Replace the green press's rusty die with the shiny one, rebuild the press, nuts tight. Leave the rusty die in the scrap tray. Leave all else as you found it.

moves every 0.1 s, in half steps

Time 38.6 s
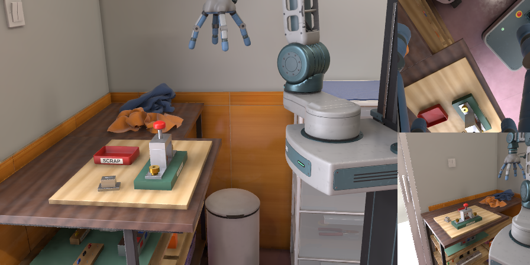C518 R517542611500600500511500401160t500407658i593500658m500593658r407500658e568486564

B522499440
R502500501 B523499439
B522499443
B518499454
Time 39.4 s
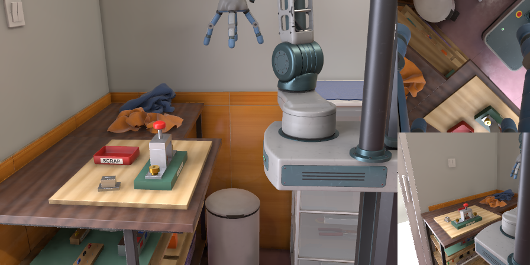C518 R528542629500600500486500401160t500407658i593500658m500593658r407500658e566486570

R498500499
hold
hold
hold
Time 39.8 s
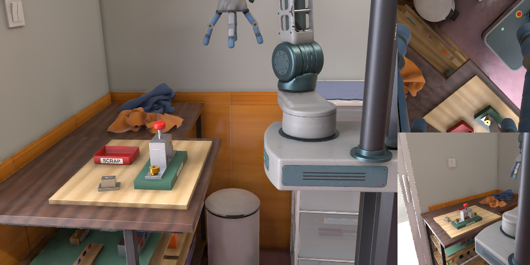C518 R528542628500600500487500401160t500407658i593500658m500593658r407500658e566486570

R495502486500504500500e526502505
R489504472500510500500e547504508
R489504459500512500500e549504505
R484510448500514500500e544506495
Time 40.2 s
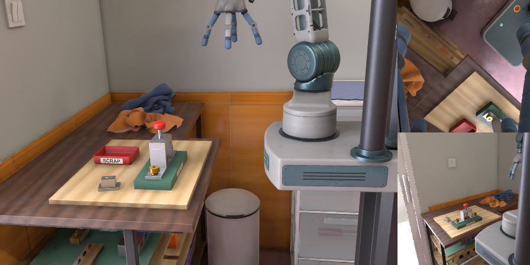C518 R526542622501600500480500402160t500407658i593500658m500593658r407500658e574486571

R479512441500518500500e533508483
R476514432499520502500e525504471
R471516415502524501500e521496463
R467518405500528500500e516498462
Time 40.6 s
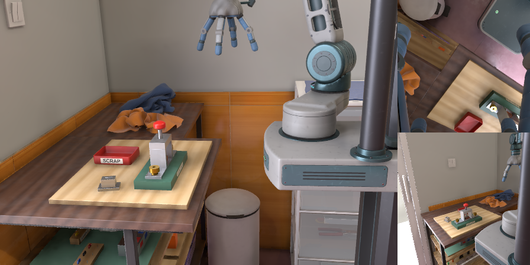C518 R521545609500600500466500406160t500407658i593500658m500593658r407500658e579487566

R466516399500528500500e509500464
R466512399500530500500e509502469
R466512399500530500500e503502472
R466514399499530502500e499502479
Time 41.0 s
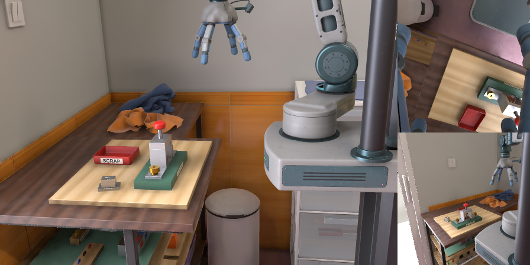C518 R514548584500600501443501418160t500407658i593500658m500593658r407500658e581487559

R464514402497530500500e497498488
R465514401497530500500e491496496
R466516399499528502500e484494505
R466518399498528499500e477496510
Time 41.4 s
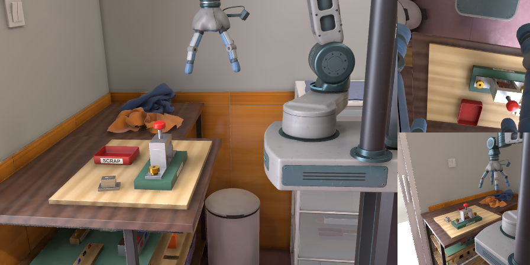C518 R507552563500600501426500432160t500407658i593500658m500593658r407500658e579486558

R465516401498530499500e467498510
R465516401497530500500e459498511
R465516401499530502500e452500507
R467518402499530502500e444502501
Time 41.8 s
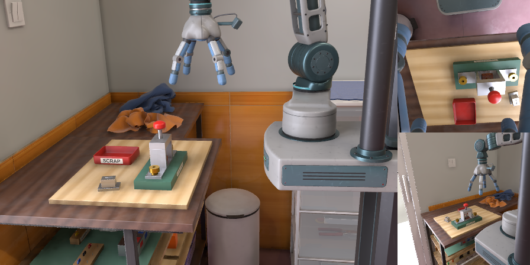C518 R500555542500600501413500451160t500407658i593500658m500593658r407500658e571486560

R465520401497528500500e436502494
R465520401497528500500e432504486
R467520402498530499500e430504480
R468522403500530500500e431508472
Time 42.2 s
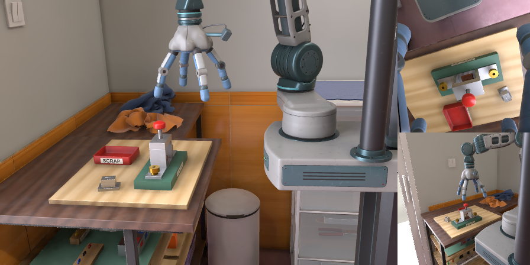C518 R493560520501600501404501472160t500407658i593500658m500593658r407500658e557487557

R467524407499528502500
R470524417497526500500
R477524435497520500500
R484524455499514502500
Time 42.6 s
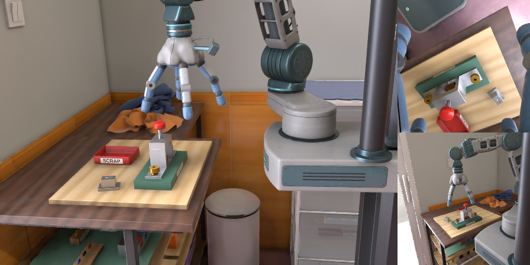C518 R487565504501600500401501488160t500407658i593500658m500593658r407500658e544489549

R493514480
hold
hold
R500500500
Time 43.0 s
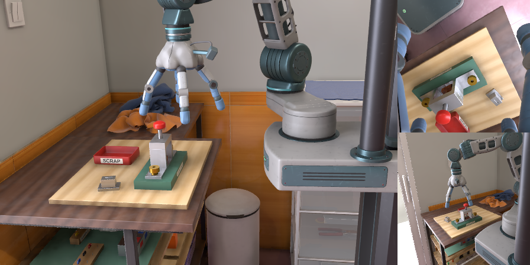C518 R487566503500600500400500490160t500407658i593500658m500593658r407500658e542490548

Rt500502501i499500500m500499500r501500500
Rt500526509i487500505m500487505r513500505
Rt500561511i464500511m500464511r536500511
Rt500590499i447500510m500447510r553500510
Rt500597475i451500506m500451506r549500506
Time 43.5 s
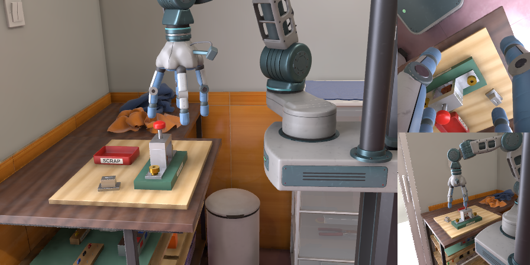C518 R487566502500600500400500490082t500463669i564500667m500564667r436500667e542490548

Rt500563475i460500500m500460500r540500500
hold
Rt500509493i493500499m500493499r507500499
Rt500499501i496500497m500492496r504500497
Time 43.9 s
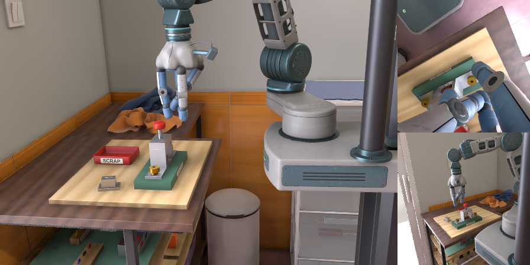C518 R487566503500600500400500490000t500522648i527500668m500533669r473500668e542490548

Rt500494503i494500485m500488484r506500485
Rt500483508i493500467m500484466r508500468
Rt500478510i496500461m500490463r504500464
Rt500482508i501500470m500493467r499500470
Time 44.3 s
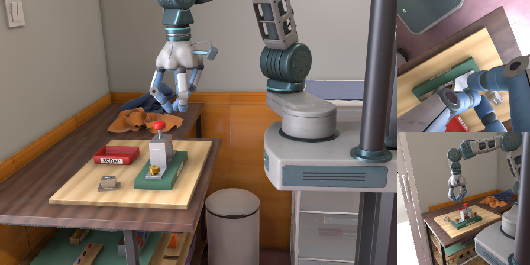C518 R487566503500600500400500490000t500510653i518500641m500526647r482500642e542490548

Ri501500483m500495478r497500484
Rt500497501i502500494m500501491
Ri501500498m500500496r499500497
R498500506500504500500r500500498
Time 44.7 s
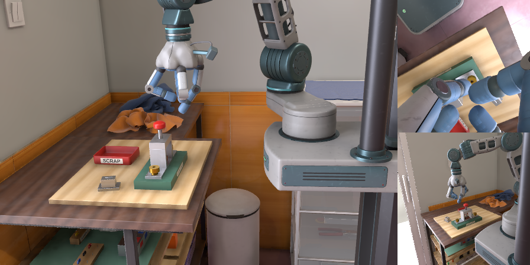C518 R487566503500600500400500490002t500500657i520500625m500521625r479500626e542490548

R493506525500516500500
R487512550500532500500
R479520574500546500500
R474528591500556500500
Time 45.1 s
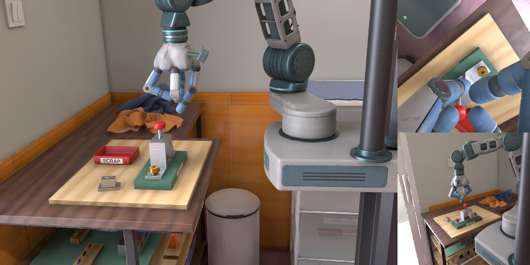C518 R484569512500600500401500512002t500500657i521500625m500521624r480500625e544490550

R472534599500562500500
R474538601500564500500
R472542599498564499500
R473548598496562495500e480522523
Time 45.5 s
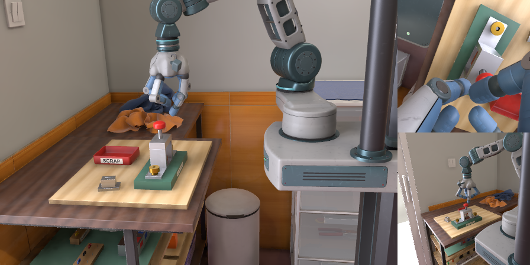C518 R478577533501600499417501555002t500500657i521500625m500521624r480500625e543491555

R473556595488560489500
R473562592482556484500
R474570588472552481500
R478578579466546479500
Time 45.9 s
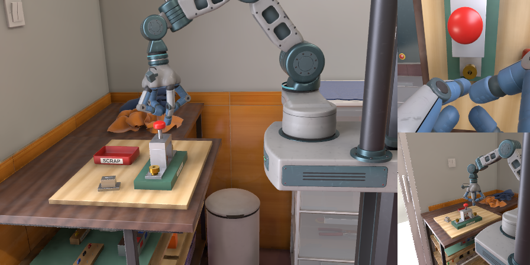C518 R472590553510598485448518583002t500500657i521500625m500521624r480500625e532499566

R486580562462536481500
R487578543464524485500
R492566524468514489500
R498546513478506493500
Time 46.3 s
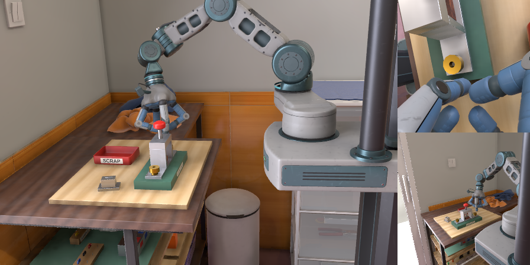C518 R470606562516589458469545584002t500500657i521500625m500521624r480500625e517512582

R499522504487502498500
R500506500
hold
hold
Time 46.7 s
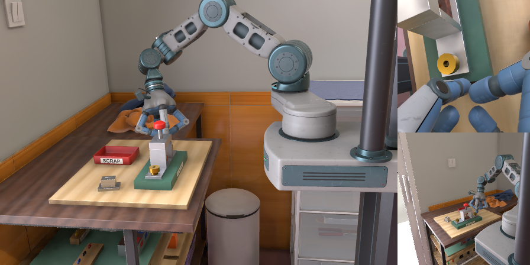C518 R470609562517586452470551581002t500500657i521500625m500521624r480500625e514515585

R493498480
R486498459e487500480
R483498450e485502476
R491500453
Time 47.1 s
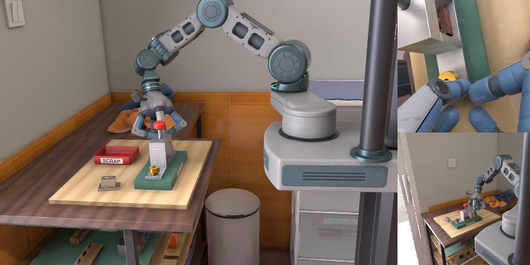C518 R467609556517586453470550581000t500502657i521500625m500521624r479500625e512515582

R511500458500498500500
R531500466t500497502
R547498488
R553500513t500497502
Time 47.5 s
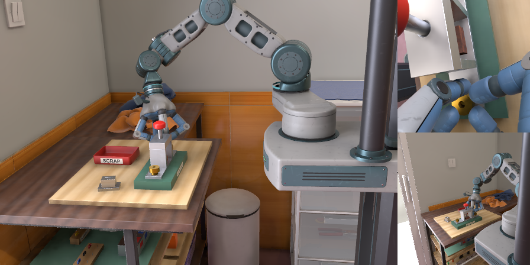C518 R472609549517587453469550581003t500499658i521500625m500521624r480500625e515512578

R541500536
R519500547
R492498544t500504498
R469498534t500504498
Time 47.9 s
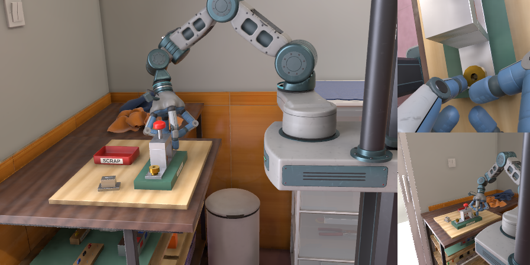C518 R477608556518586453469551581006t500496660i521500625m500521624r479500625e519512582

R452500514t500505497
R443500489t500505497e462518497
R457502465t500502499e472510484
R483500457t500499500e486500479
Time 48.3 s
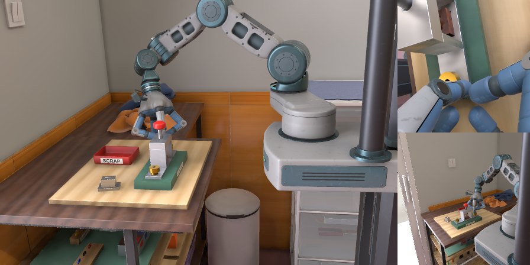C518 R467608555518586453469550581000t500504656i521500625m500521624r479500625e512515581

R510498460t500497502e510492480
R530500470
R546500492t500497502
R552500514t500497501
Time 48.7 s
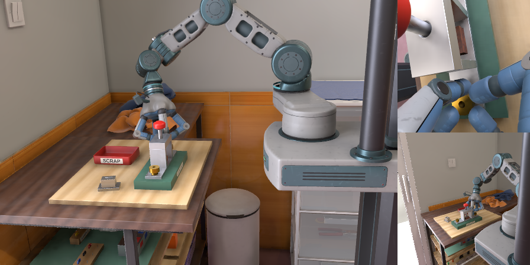C518 R472608549517587453469550581003t500499658i521500625m500521624r479500625e515512578

R541498536
R519498547t500503499
R491500546
R469500534t500505498
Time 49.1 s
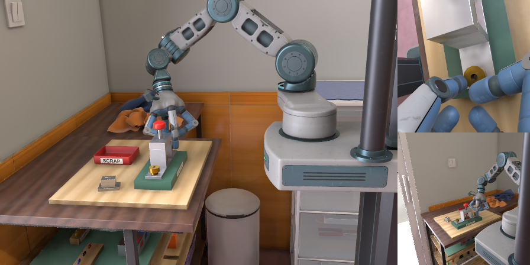C518 R476608556518586453469550581007t500495660i521500625m500521624r479500625e519512582

R453500512t500506497
R443500489t500505497
R458502466t500502499
R483500457t500499500
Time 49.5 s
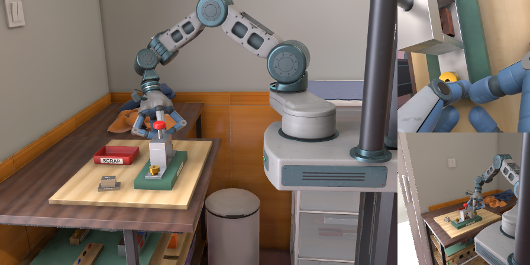C518 R467608555518586453469550581000t500503656i521500625m500521624r479500625e512514581

R510498460t500498501
R530500470t500497502e531490486
R546500492t500496502
R552500514t500496502
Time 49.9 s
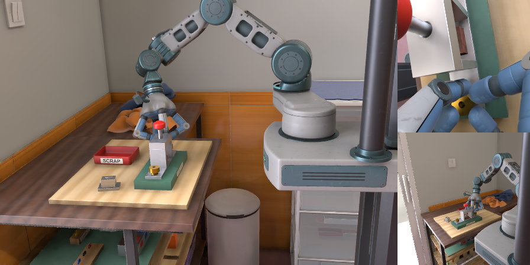C518 R472608549518587453469550581003t500499658i521500625m500521624r479500625e516512578

R538500536
R518500546
R492498547t500504498
R469498537t500505497
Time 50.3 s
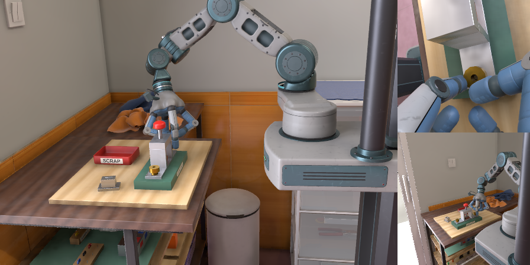C518 R477608556518586453469550581007t500496660i521500625m500521624r479500625e519512582

R452500514t500506497
R443500489t500506497
R458502466
R484500458t500499501
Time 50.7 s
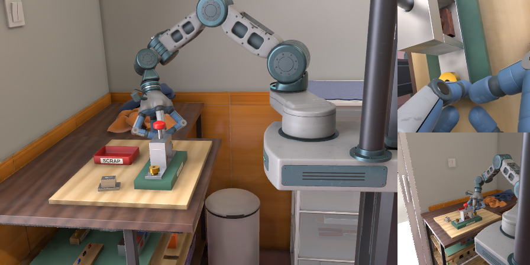C518 R467608555518586453469550581000t500504655i521500625m500521624r479500625e512514581

R512498461t500497502
R530498470t500497502
R544500491t500495503e541490496
R553500513e544490505
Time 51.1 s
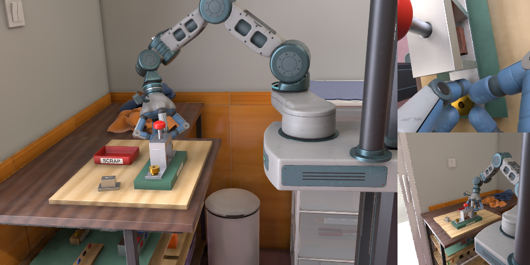C518 R472608549518587453469550581003t500499658i521500625m500521624r479500625e515512578

R541498536t500499500e534490515
R518500546e519500522
R491500546t500503498
R470500540t500505497
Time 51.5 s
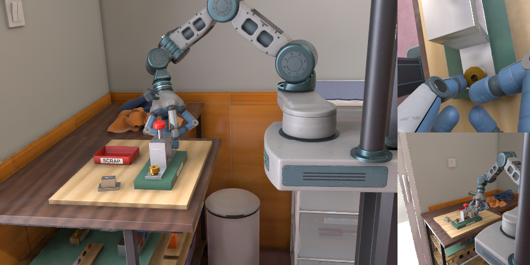C518 R477608556518586453469550581007t500495660i521500625m500521624r479500625e519512582

R456500535t500506497
R453500529t500506497
R474502518t500502499
R493500510
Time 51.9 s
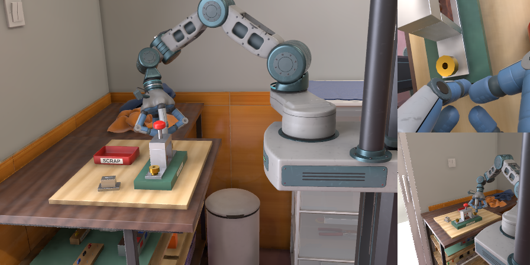C518 R469608562518586453469551581001t500501657i521500625m500521624r479500625e513515585

Rt500499501
hold
R500500497
R496498479
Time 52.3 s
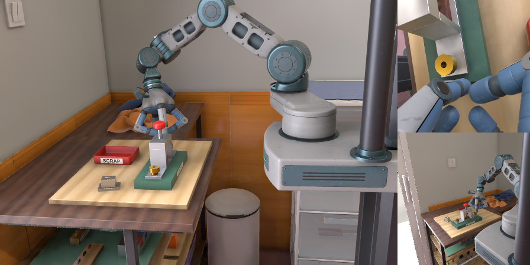C518 R469608562518586453469550581002t500500658i521500625m500521624r479500625e513515585

R492496461
R489498452
R493500452
R511500458t500498501
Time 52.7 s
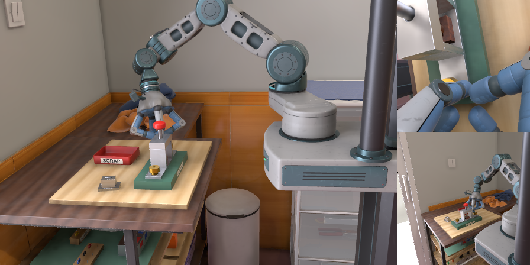C518 R467607553518587453470550581000t500503656i521500625m500521624r479500625e511513580

R530498467t500496502e526488485
R546498489t500495502e541490496
R554500511t500496502
R541500536
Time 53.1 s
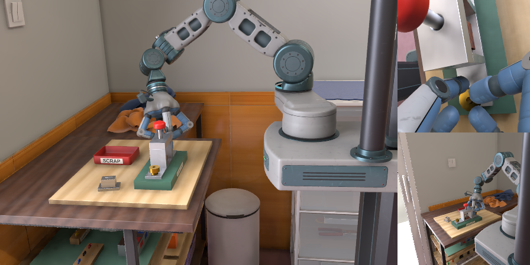C518 R475607550517587453469550581006t500496659i521500625m500521624r479500625e518511578

R518500546t500503499
R492500544t500504498
R469500534t500505497
R453500512t500506497
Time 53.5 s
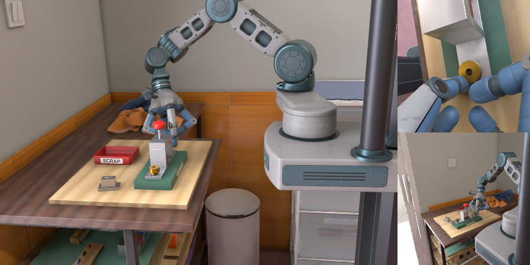C518 R475607558518586453470551581005t500497659i521500625m500521624r479500625e518512583

R443500489t500505497
R460502467t500502499
R484500458
R512498461t500499501
